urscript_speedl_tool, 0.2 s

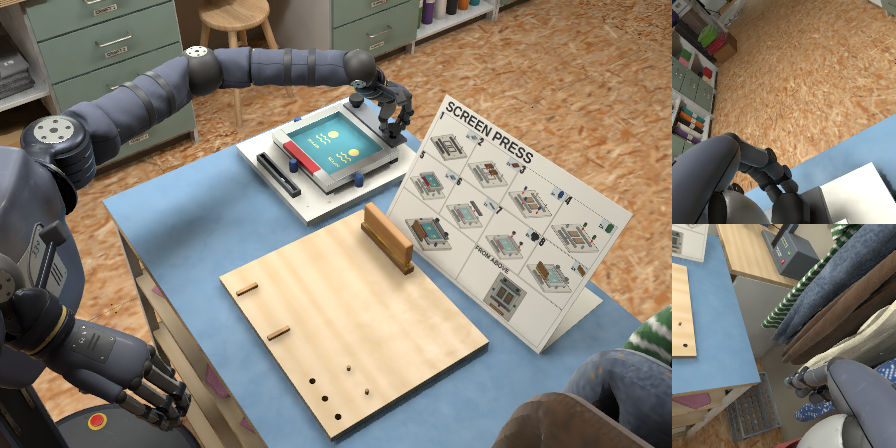R -235 734 425, 0 100 0, 99 0 -15, 96, tips 15 -12 123, 21 106 124, 4 106 125, -13 107 122, -28 104 102. L 132 988 1240, 0 100 0, -72 0 -69, 31, tips 15 -23 124, 24 -68 126, 6 -69 125, -10 -40 66, -22 -39 59. Base. Camera 1933, 0 72 69, 100 0 0

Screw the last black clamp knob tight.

speedl(in_tool([0.000, 0.000, 0.000, 0.00, 0.00, 0.00]), a=5) # right
rq_move(0) # right
set_thumb([0.000, 0.000, 0.000]) # right
set_index([0.000, 0.000, 0.000]) # right
set_middle([0.000, 0.000, 0.000]) # right
set_ring([0.000, 0.000, 0.000]) # right
set_little([0.000, 0.000, 0.000]) # right
speedl(in_tool([0.001, 0.004, -0.005, -0.01, -0.02, 1.61]), a=5) # left
rq_move(219) # left
set_thumb([0.006, -0.061, -0.019]) # left
set_index([-0.005, 0.027, -0.007]) # left
set_middle([0.000, 0.025, -0.010]) # left
set_ring([0.000, 0.000, -0.018]) # left
set_little([0.003, -0.004, -0.007]) # left
set_base([0.000, 0.000, 0.00])
